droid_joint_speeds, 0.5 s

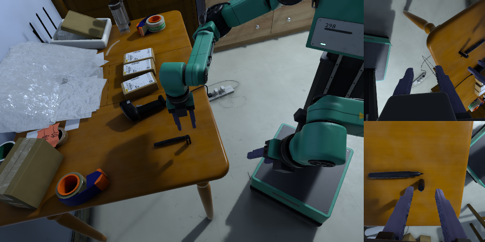R joints 18 62 -22 107 64 -97 -15, 427 -369 93, -1 0 -100, -64 77 1, 38. L joints 65 17 -71 91 85 -77 90, 449 -102 149, -14 -49 -86, 41 -82 40, 38. Torso joints 756. Camera 769 -8 729, -43 -47 -77, -58 80 -17

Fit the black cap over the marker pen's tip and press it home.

[0.07, -0.09, -0.09, -0.14, -0.07, 0.05, -0.14, 0.52, -0.04, -0.03, 0.03, -0.05, 0.02, 0.06, 0.01, 0.52, 0.000]
